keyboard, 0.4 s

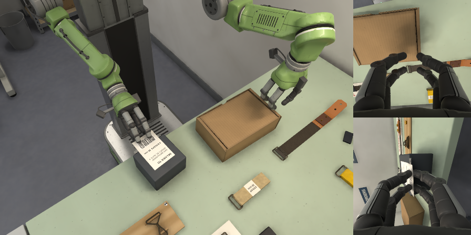R -114 704 430, 49 41 -77, -27 91 31, 0, tips 18 -7 147, 18 8 148, -18 7 148, -18 -8 148. L 296 633 518, -5 100 3, 90 3 44, 20, tips 18 16 147, 18 -19 147, -18 -19 147, -18 19 147. Base. Camera 785, -1 81 58, 100 1 0

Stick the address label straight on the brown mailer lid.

R> a2 r6 w2 thumb 0 6 -4 index 0 -11 -7 middle 0 -11 -7 ring 0 11 -6 L> x15 thumb 0 -6 0 index 0 6 0 middle 0 6 0 ring 0 -6 0
